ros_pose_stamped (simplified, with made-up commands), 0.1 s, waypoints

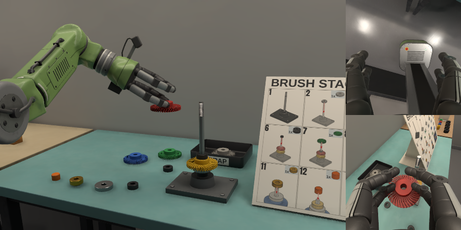R 539 -452 229, 11 -86 -50, -99 -12 0, 8, tips 18 -14 144, 18 10 143, -18 22 146, -18 -22 146. L 345 178 166, 0 0 -100, 0 -100 0, 126, tips 18 74 147, 18 -74 147, -18 -74 147, -18 74 147. Base. Camera -233 -551 360, 97 11 -23, 11 -99 -4
right_pose: {position: {x: 0.5392, y: -0.4519, z: 0.2288}, orientation: {x: 0.650, y: -0.574, z: 0.374, w: 0.330}}
right_gripper: {position: 0.0083}
right_thumb: {thumb_x: 0.0183, thumb_y: -0.0138, thumb_z: 0.1440}
right_index: {index_x: 0.0184, index_y: 0.0105, index_z: 0.1430}
right_middle: {middle_x: -0.0184, middle_y: 0.0223, middle_z: 0.1461}
right_ring: {ring_x: -0.0184, ring_y: -0.0223, ring_z: 0.1463}
left_pose: {position: {x: 0.3452, y: 0.1777, z: 0.1658}, orientation: {x: 1.000, y: 0.000, z: 0.002, w: 0.001}}
left_gripper: {position: 0.1261}
left_thumb: {thumb_x: 0.0184, thumb_y: 0.0740, thumb_z: 0.1466}
left_index: {index_x: 0.0184, index_y: -0.0741, index_z: 0.1465}
left_middle: {middle_x: -0.0184, middle_y: -0.0741, middle_z: 0.1465}
left_ring: {ring_x: -0.0184, ring_y: 0.0741, ring_z: 0.1465}
base: {forward: 0.0000, left: 0.0000, turn_left: 0.000}

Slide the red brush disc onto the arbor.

right_pose: {position: {x: 0.5300, y: -0.4897, z: 0.2625}, orientation: {x: 0.660, y: -0.561, z: 0.380, w: 0.325}}
right_gripper: {position: 0.0077}
right_thumb: {thumb_x: 0.0183, thumb_y: -0.0136, thumb_z: 0.1439}
right_index: {index_x: 0.0184, index_y: 0.0096, index_z: 0.1427}
right_middle: {middle_x: -0.0184, middle_y: 0.0102, middle_z: 0.1425}
right_ring: {ring_x: -0.0184, ring_y: -0.0103, ring_z: 0.1426}
left_pose: {position: {x: 0.3451, y: 0.1782, z: 0.1658}, orientation: {x: 1.000, y: 0.000, z: 0.002, w: 0.001}}
base: {forward: 0.0001, left: -0.0002, turn_left: 0.000}
